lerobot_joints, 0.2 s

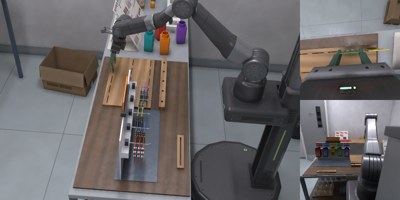R joints 12 63 51 5 49 -15, 765 -198 106, 29 1 -96, 2 -100 0, 54. Torso joints 502. Base. Camera 491 1485 1375, 3 -73 -68, -100 -7 4
{"j1.pos": 11.7, "j2.pos": 63.1, "j3.pos": 51.5, "j4.pos": 4.8, "j5.pos": 49.1, "j6.pos": -15.3, "grip.pos": 50, "t1.pos": 502.3, "forward.pos": 0.0, "left.pos": 0.0, "turn_left.pos": 0.0}

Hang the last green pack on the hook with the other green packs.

{"j1.pos": 10.8, "j2.pos": 59.3, "j3.pos": 55.0, "j4.pos": 4.4, "j5.pos": 49.3, "j6.pos": -14.2, "grip.pos": 45, "t1.pos": 502.4, "forward.pos": 0.0, "left.pos": 0.0, "turn_left.pos": 0.0}
